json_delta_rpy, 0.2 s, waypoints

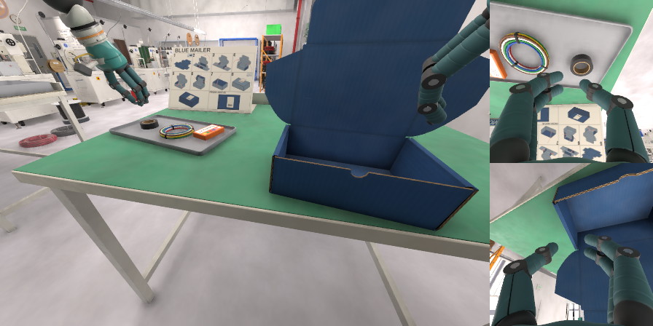R 471 -118 162, 41 -11 -91, 16 99 -5, 40, tips 0 -29 145, 12 28 146, -12 28 146. L 529 565 110, 38 4 -93, -9 100 0, 24, tips 0 21 145, 12 -20 147, -12 -20 147. Base. Head 25 32. Camera 188 38 208, 77 36 -53, 42 -91 0

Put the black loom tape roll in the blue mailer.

{"right": {"position": {"x": 0.0, "y": -0.1, "z": -0.1}, "thumb": {"thumb_x": 0.0, "thumb_y": -0.2, "thumb_z": 0.0}, "index": {"index_x": 0.0, "index_y": -0.5, "index_z": -0.2}, "middle": {"middle_x": 0.0, "middle_y": -0.7, "middle_z": -0.1}}, "left": {"position": {"x": 7.7, "y": 2.5, "z": -19.0}, "thumb": {"thumb_x": 0.0, "thumb_y": -0.3, "thumb_z": -0.3}, "index": {"index_x": 0.0, "index_y": 0.4, "index_z": -0.3}, "middle": {"middle_x": 0.0, "middle_y": 0.3, "middle_z": -0.1}}, "base": {"forward": 0.0, "left": -0.1, "turn_left": 0.0}, "head": {"pan": -0.1, "tilt": 0.1}}
